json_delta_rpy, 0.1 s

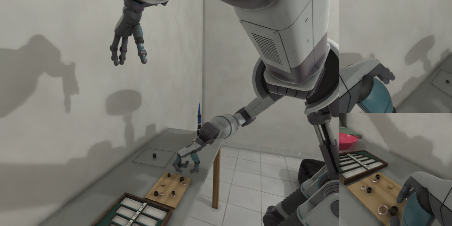R 460 206 58, -12 27 -96, 84 54 5, 20, tips 24 30 133, 25 86 135, 9 54 92. L 544 426 638, 0 0 -100, -100 0 0, 119, tips 21 14 152, 30 -130 154, 6 -130 154. Camera -7 860 622, 63 -73 -28, -77 -64 -5

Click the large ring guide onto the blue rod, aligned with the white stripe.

{"right": {"position": {"x": 3.2, "y": 2.9, "z": -4.7}}}
